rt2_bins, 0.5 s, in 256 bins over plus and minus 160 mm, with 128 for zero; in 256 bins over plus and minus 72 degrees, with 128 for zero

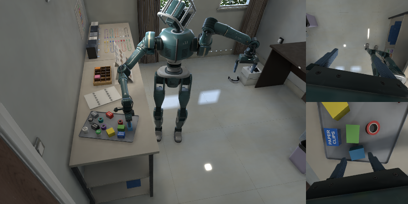R 562 -338 879, 0 -1 -100, -96 -27 0, 64. L 313 475 1216, 0 0 -100, 0 -100 0, 110. Base. Camera 1511 -90 1984, -73 -5 -68, -7 100 0

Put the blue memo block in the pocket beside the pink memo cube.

0 127 130 101 129 127 128 106 128 128 128 128 128 128 0 128 128 128
